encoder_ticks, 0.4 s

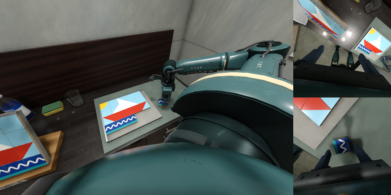R joints 51 96 -70 122 -98 73 -12, 306 -425 61, 1 -1 -100, 64 -76 2, 72. L joints 122 27 -94 81 -63 105 -122, 462 122 375, 0 0 -100, 1 -100 0, 110. Torso joints 441. Base. Head -45 46. Camera 87 -57 500, 49 -49 -72, -70 -71 0
2632,3142,1256,3442,937,2873,1914,72,3438,2357,984,2975,1334,3245,654,110,441,0,0,2048,1540,2571

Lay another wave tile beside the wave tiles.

2613,3126,1239,3430,913,2846,1923,72,3438,2357,984,2976,1334,3245,654,110,441,0,0,2048,1540,2571
